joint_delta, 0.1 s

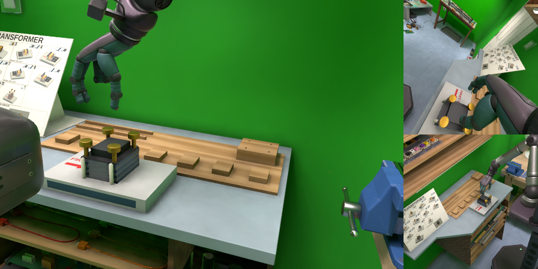R joints 50 37 48 115 17 40 -104, 427 45 190, 0 0 -100, 12 99 0, 62, tips 15 8 124, 24 85 125, 6 85 125, -10 41 66, -21 39 60. Torso joints 827. Base. Camera -103 -341 361, 89 29 -34, 33 -94 6

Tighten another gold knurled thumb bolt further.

R605389566622655359575500t500500500i500500500m500501500r500500500l500500500 B500500500
